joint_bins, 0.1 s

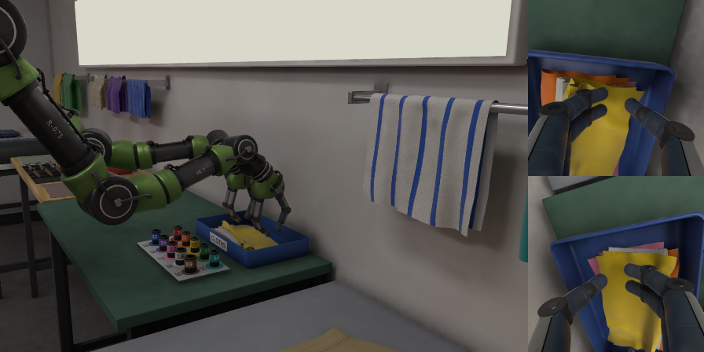R joints -7 26 82 -11 -62 -166, 709 -169 78, 11 -1 -99, -99 11 -11, 20, tips 0 -19 146, 12 18 147, -12 18 147. L joints -18 39 57 -15 -57 -159, 738 43 53, 2 2 -100, 100 0 2, 20, tips 0 19 146, 12 -18 147, -12 -18 147. Torso joints 647. Base. Camera 25 -1205 487, 52 82 -21, 84 -54 0

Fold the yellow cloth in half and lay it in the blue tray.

128 128 128 128 128 128 41 128 128 128 128 128 128 128 128 128 129 131 123 131 125 127 40 128 128 128 128 128 128 128 128 128 128 128 128 128
